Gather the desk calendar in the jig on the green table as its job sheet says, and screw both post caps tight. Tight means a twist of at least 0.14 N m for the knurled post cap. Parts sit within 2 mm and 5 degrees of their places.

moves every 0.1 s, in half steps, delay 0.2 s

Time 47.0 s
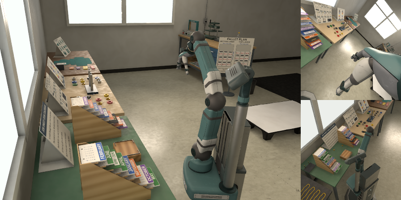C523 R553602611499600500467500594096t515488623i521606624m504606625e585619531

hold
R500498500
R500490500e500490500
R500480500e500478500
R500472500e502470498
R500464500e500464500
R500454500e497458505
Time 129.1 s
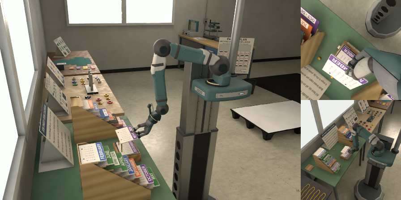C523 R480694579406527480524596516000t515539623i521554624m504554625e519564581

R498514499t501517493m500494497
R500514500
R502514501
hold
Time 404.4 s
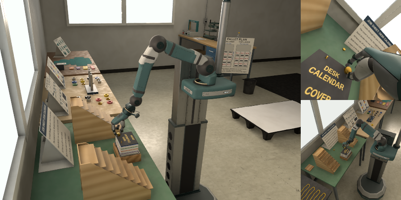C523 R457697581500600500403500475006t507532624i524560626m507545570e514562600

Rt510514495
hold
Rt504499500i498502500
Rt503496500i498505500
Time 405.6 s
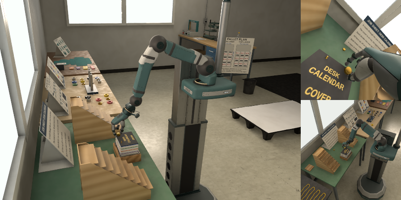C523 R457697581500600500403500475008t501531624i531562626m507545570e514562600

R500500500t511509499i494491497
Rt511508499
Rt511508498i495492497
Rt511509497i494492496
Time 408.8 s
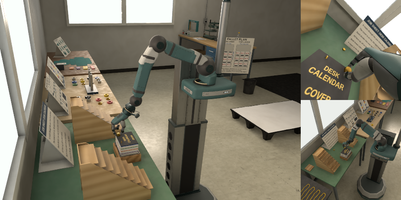C523 R456697581500600500403500475009t516529625i515563626m507545570e514562600

Rt494498500i505502500
Rt488501500i512498500
Rt484506500i514494500
Rt489508500i511493500
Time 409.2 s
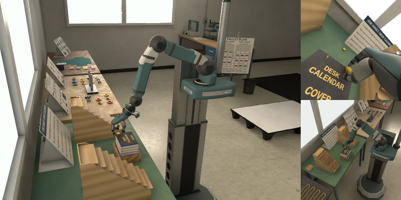C523 R457697581500600500403500475015t514526624i518567626m507545570e514562600

Rt497509500i503492499
Rt506512499i496489497
Rt510513498i493487496
Rt511508499i494491497
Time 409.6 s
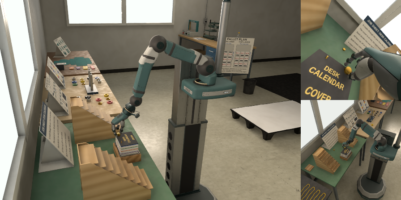C523 R457697581500600500403500475003t501534624i530558626m507545570e514562600

Ri495492497
Rt511508498i494492497
Rt512509497
Rt512510496i494492496
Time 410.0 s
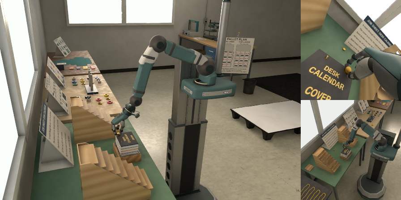C523 R457697581500600500403500475003t504533625i527557626m507545570e514562600

Rt512511496i494491496
Rt511512496i494490496
Rt511513496
Rt509514496i498488496
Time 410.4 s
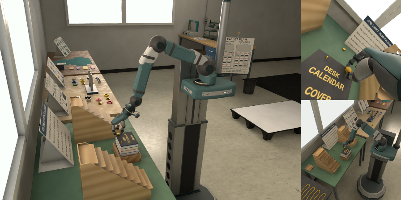C523 R456697581500600500403500475008t510530624i520561626m507545570e514562600

Rt504500500i498501500
Rt502497500i498504500
Rt501496500i499505500
Rt496497500i503503500
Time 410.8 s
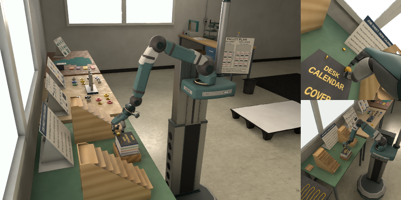C523 R456697581500600500403500475011t517529624i515564626m507545570e514562600

Rt490500500i510500500
Rt485504500i514496500
Rt486507499i513493499
Rt494508499i506492499
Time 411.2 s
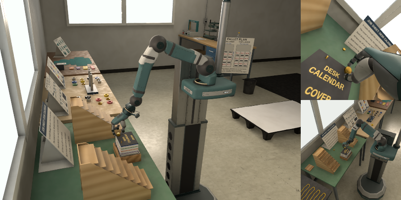C523 R457697581500600500403500475015t510526625i522567626m507545570e514562600

Rt503511499i498490498
Rt509513499i493487497
Rt512509500
Rt511508499i495492498
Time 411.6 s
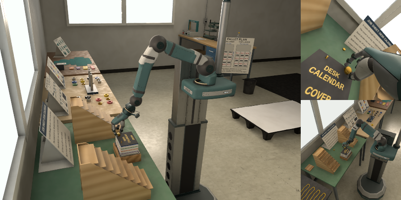C523 R457697581500600500403500475001t502535624i529557625m507545570e514562600

Rt511508498i495492497
Rt511509497i494492496
Rt512510497i494491496
R500502500t512511497i494491496
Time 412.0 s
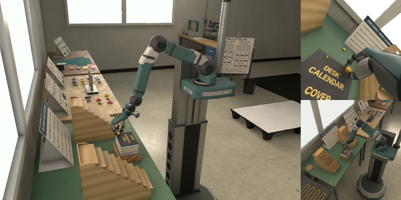C523 R457697581500600500403500475004t505533624i526558626m507545570e514562600

Rt512512496i495490496
Rt511513496i495489496
hold
Rt505500499i497501500
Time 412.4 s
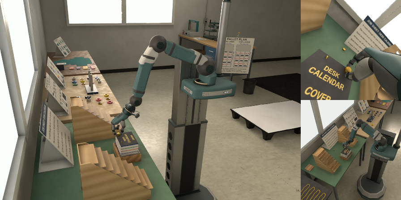C523 R456697581500600500403500475008t512530625i519562626m507545570e514562600

Rt503498499i499503500
Rt502496499i499505500
Rt499497500i501503500
Rt492498500i506501500
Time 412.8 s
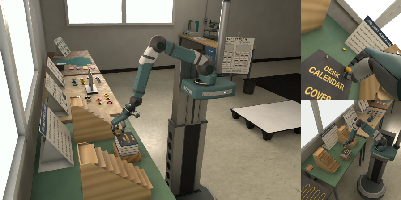C523 R457697581500600500403500475012t517528624i515565626m507545570e514562600

Rt486503500i512497500
Rt485507500i514494500
Rt490508500i509493500
Rt499509500i501491499
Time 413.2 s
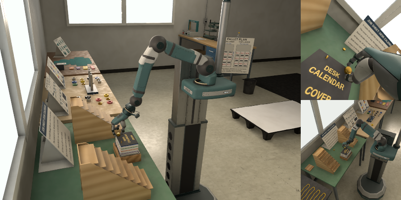C523 R457698581500600500403500475013t507527624i524565626m507545570e514562600

Rt507512499i495488497
Rt510513498i493487496
Rt511508499i495492497
Rt511508499i495492497
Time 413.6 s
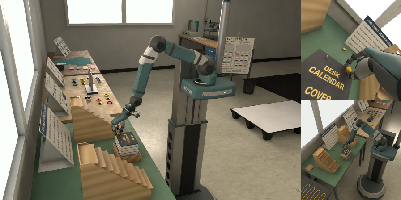C523 R457698581500600500403500475001t502535624i528557625m507545570e514562600

Rt512508498
Rt512509497i494492496
Rt513510497i494491496
Rt513511496i494490496
